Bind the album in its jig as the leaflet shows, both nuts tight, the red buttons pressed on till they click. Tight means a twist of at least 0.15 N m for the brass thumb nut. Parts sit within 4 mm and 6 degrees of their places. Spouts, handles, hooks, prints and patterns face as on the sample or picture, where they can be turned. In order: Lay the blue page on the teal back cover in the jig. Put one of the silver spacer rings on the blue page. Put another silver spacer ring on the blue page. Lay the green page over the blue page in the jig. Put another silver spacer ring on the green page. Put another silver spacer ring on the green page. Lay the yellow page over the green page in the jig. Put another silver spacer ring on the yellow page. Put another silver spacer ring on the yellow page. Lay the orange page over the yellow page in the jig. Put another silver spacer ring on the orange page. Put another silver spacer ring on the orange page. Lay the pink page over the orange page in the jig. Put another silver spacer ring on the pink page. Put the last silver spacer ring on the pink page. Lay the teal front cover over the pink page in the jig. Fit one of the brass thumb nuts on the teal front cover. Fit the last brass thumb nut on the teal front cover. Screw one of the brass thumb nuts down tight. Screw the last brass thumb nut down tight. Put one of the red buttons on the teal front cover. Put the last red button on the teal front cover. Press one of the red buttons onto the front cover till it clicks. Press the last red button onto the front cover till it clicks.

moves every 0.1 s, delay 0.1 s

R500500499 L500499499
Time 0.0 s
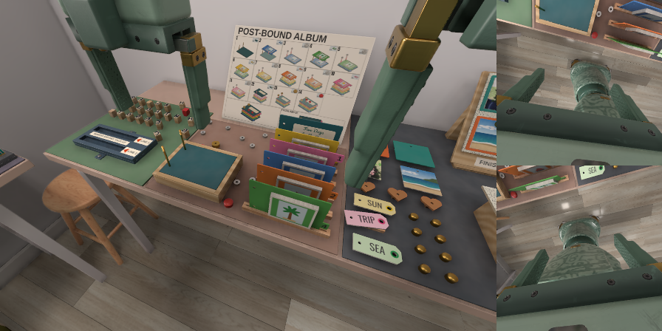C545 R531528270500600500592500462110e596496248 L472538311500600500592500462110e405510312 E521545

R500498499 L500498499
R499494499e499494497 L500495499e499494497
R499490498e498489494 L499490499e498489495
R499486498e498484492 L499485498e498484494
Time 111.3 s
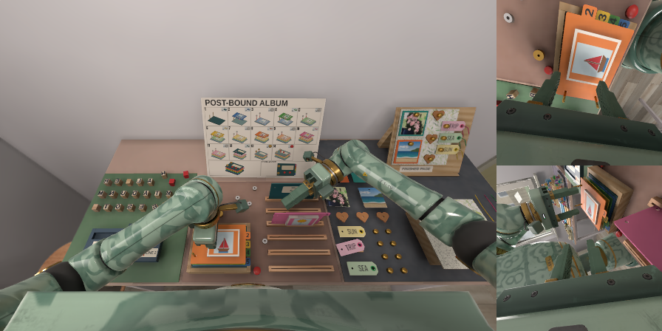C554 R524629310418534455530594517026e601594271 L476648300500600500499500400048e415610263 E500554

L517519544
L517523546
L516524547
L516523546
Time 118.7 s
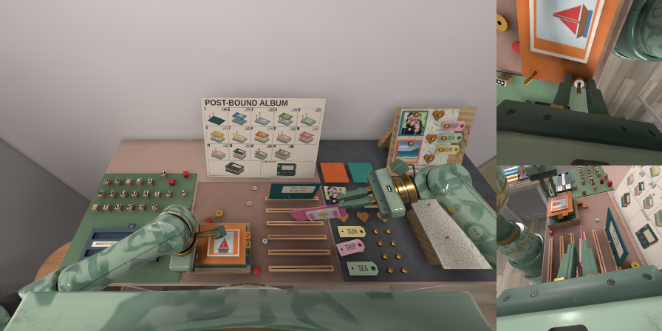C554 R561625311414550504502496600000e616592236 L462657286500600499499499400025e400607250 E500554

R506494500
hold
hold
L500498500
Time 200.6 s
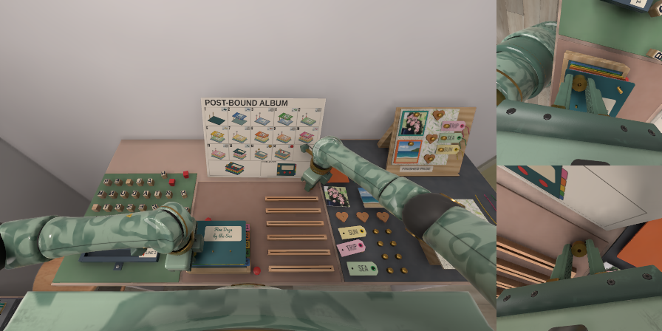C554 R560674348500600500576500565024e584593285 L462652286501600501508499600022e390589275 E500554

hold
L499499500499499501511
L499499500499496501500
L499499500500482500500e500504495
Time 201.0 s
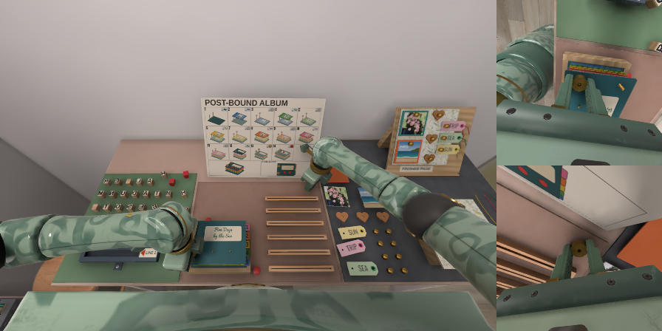C554 R560674348500600500576500565024e584593285 L462652286500600500510500599031e390589275 E500554

L500500500501467500500
L500500499500455500500
L501499499500448500500
L500500500501445501500
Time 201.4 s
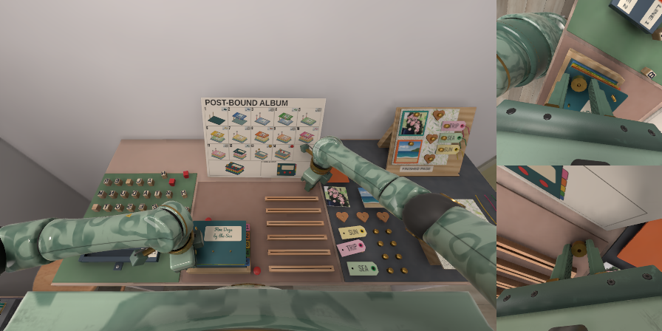C554 R560674348500600500576500565024e584593285 L462652286500600500467500594033e390591273 E500554

L500500500501445501500
L500500500501445501500e502508490
L500500499500445500500
L500500500501445500500
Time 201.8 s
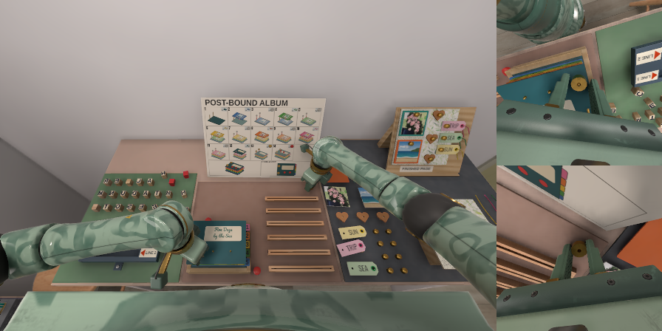C554 R560674348500600500576500565024e584593285 L462652286500600500408500539033e391593270 E500554

L500499500501445501500
L501499500500445501500
L501500499500445500500e503508490
L500500499501445500500
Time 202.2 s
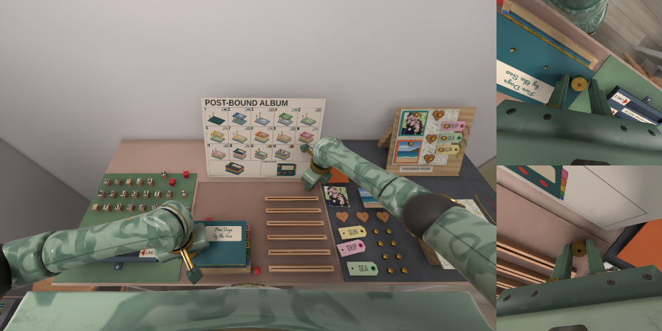C554 R560674348500600500576500565024e584593285 L462652286500600500409500459033e392596267 E500554

L499500499501445501500
L500500500501445501500
L500500500500445500500
L500499500500445500500e505508489
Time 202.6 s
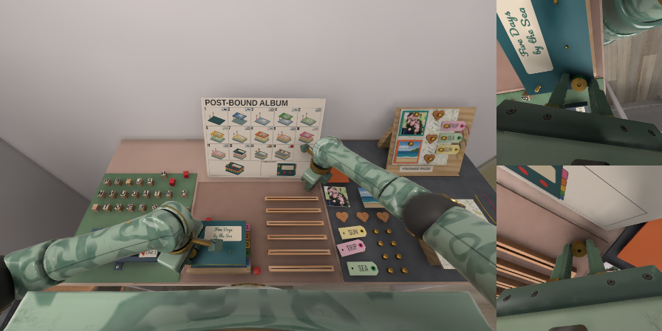C554 R560674348500600500576500565024e584593285 L462652286500600500469500405033e393599262 E500554

L500499500501445501500
L501500499501445501500
L501500499501445500500
L500500500500445500500
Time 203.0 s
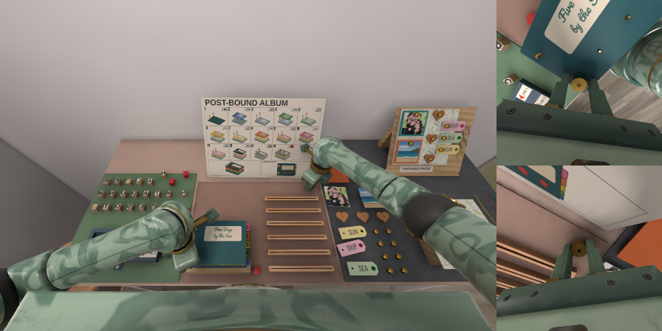C554 R560674348500600500576500565024e584593285 L462652286500600500550500413033e395602258 E500554

L500499500500445500500e508508487
L500499500500445501500
L501500499501445501500
L500500500501446500500
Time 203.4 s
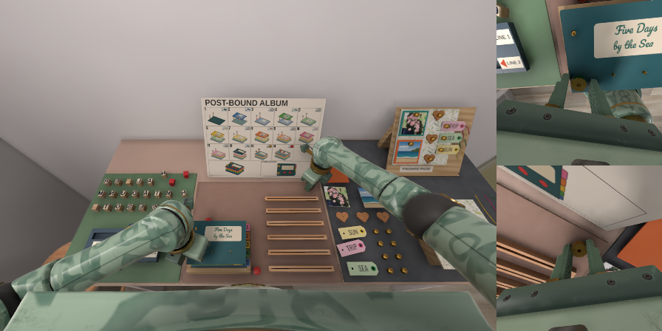C554 R560674348500600500576500565024e584593285 L462652286500600499598500478033e398605253 E500554

L500500500501448500500
L500500499500457500500e510508487
L500500499500469500467
L500499500501484500500
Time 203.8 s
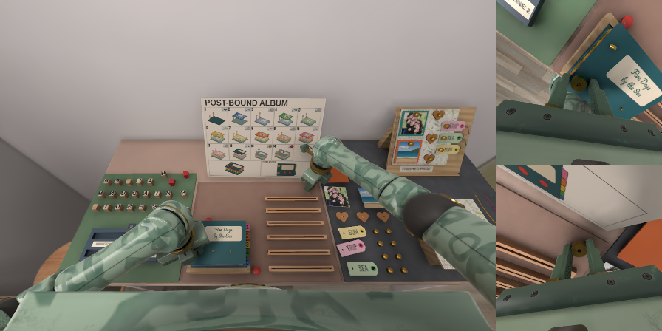C554 R560674348500600500576500565024e584593285 L462652286500600500586500551033e402608247 E500554

L501499500501499500500
L500499500500517500500
L500499500500534500500
L500499500500546500500
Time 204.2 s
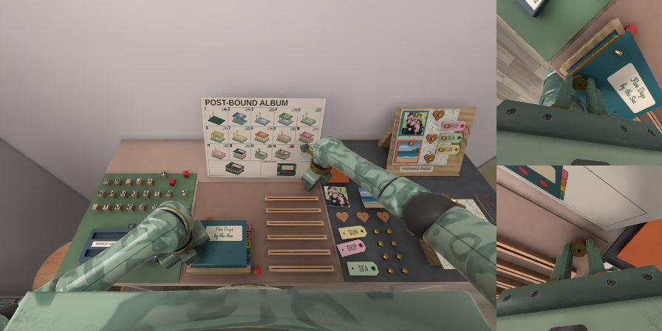C554 R560674348500600500576500565024e584593285 L462652286500600500584500554023e402609247 E500554

L500499500499552500500
L500499500499554500500
L500499499499555500500
L500499499500555500500e494493510
